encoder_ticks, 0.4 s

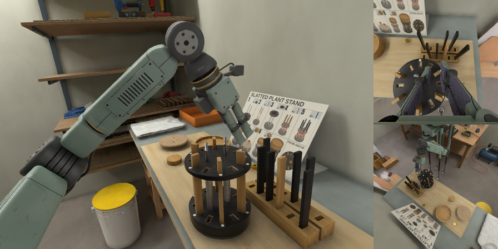R joints -87 95 53 97 91 98 -20, 680 331 1087, 50 8 -86, 16 -99 0, 21. Torso joints 613. Base. Camera 444 -100 1272, 23 92 -31, 96 -27 -9
1057,3125,2648,3156,3081,3163,1822,21,613,0,0,2048

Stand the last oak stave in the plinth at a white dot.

1242,3179,2744,2939,3096,3189,1870,21,611,0,0,2048
